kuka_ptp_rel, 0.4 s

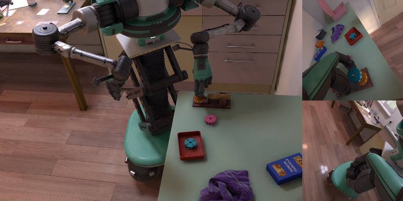R joints 117 67 -115 113 117 -109 -141, 339 -301 139, 2 0 -100, -99 -12 -2, 18, tips 15 31 123, 24 64 125, 6 64 124, -11 43 56, -22 42 51. L joints 57 45 -68 131 34 -78 51, 411 40 71, 1 1 -100, -90 44 0, 36, tips 14 -21 124, 24 -72 125, 7 -73 125, -10 -43 56, -22 -42 51. Torso joints 235. Base. Camera 1336 -498 993, -70 24 -67, 41 91 -10

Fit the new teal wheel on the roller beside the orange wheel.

R: GRIP(3.4)
L: PTP_REL {A1 -0.95, A2 -0.01, A3 -0.70, A4 -0.65, A5 -1.39, A6 1.09, A7 0.04}
L: GRIP(21.4)
L: SET_thumb({thumb_x 1.1, thumb_y -1.0, thumb_z -0.2})
